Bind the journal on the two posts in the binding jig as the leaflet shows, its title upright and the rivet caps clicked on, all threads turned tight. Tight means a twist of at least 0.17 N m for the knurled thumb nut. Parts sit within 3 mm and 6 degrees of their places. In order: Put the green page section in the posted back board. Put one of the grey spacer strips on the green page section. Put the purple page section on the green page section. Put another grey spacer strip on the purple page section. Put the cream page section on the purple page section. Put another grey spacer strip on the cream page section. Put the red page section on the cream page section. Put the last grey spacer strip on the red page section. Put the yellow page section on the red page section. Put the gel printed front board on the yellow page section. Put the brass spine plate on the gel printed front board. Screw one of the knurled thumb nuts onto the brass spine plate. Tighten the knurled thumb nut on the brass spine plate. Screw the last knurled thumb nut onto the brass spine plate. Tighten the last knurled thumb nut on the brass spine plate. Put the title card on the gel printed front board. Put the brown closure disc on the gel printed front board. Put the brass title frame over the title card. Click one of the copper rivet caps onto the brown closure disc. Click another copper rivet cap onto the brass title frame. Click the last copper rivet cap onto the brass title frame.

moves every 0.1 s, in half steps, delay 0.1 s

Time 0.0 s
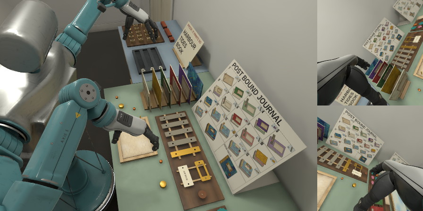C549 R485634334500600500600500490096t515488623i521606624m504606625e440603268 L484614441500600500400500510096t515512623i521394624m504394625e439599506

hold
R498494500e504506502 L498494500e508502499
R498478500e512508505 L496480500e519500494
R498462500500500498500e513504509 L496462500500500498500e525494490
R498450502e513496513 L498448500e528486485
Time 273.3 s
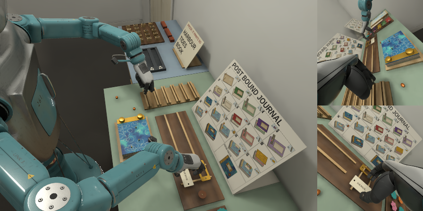C549 R528685335500600500597500525046t515516624i521577625m505577625e454611282 L488669422500600500433500574000t521456580i518452625m506456575e421629489

R503540504
R500522500 L500500500
hold
R500500500
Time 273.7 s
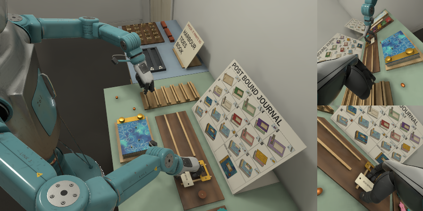C549 R528690335500600500597500525046t515516624i521577625m505577625e455613284 L488669422500600500433500574000t521456580i518452625m506456575e421629489

Rt500503500i500497500m500498500
Rt500505500i500495500m500496500
Ri500495500
Rt500504500i500495500m500496500
Rt500504500i500495500m500496500
Ri500495500m500496500
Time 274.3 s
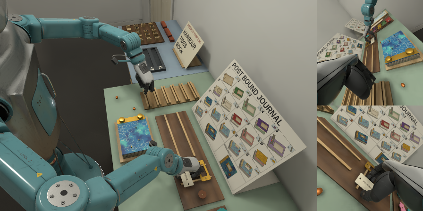C549 R528691335500600500597500525036t516521624i521571625m505573625e455613284 L488669422500600500433500574000t521456580i518452625m506456575e421629489

Rt499499500i499500500m500496500
Ri500501500m500496500
Rt500504499i500497499m499500500
Rt501509499i500494499
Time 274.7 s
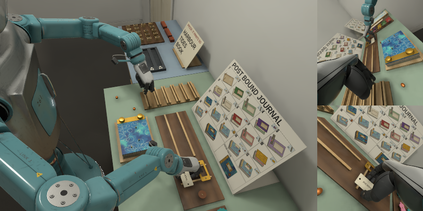C549 R528690335500600500597500525035t515520624i521571626m505569625e455613284 L488669422500600500433500574000t521456580i518452625m506456575e421629489

Rt501513498i500492498m500499499
Rt501511498
Ri500492498m500496499
hold
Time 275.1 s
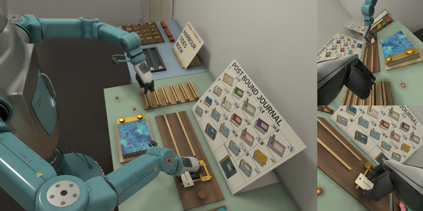C549 R528690335500600499597500525032t515523624i522569625m504570625e455613284 L488669422500600500433500574000t521456580i518452625m506456575e421629489

Rm500497499
hold
hold
R500486500
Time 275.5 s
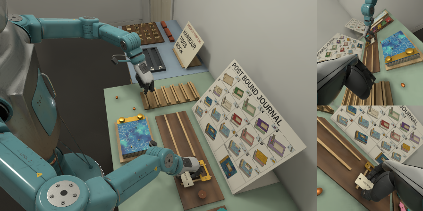C549 R528690335500600499597500525032t515523624i522569625m504570625e455613284 L488669422500600500433500574000t521456580i518452625m506456575e421629489

R499468502
R496440505
R485424513e493462488
R453440542
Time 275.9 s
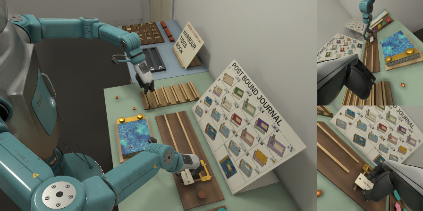C549 R527682336500600500597500525032t515523624i522569625m504570625e453608281 L488669422500600500433500574000t521456580i518452625m506456575e421629489

R422468571
R403488587
R399494591
R399498591e524498534
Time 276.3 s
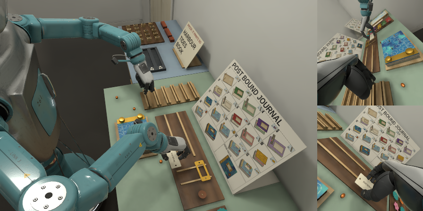C549 R511675350501600499597499525032t515523624i522569625m504570625e454607282 L488669422500600500433500574000t521456580i518452625m506456575e421629489

R399498591
R399498591
R403502587
R429512564e531512561
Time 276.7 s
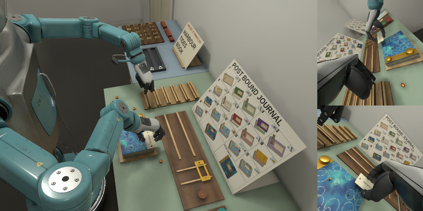C549 R489675369501600500597499525032t515523624i522569625m504570625e461609294 L488669422500600500433500574000t521456580i518452625m506456575e420629489

R460522536e519510540
R484518515
hold
R500502500
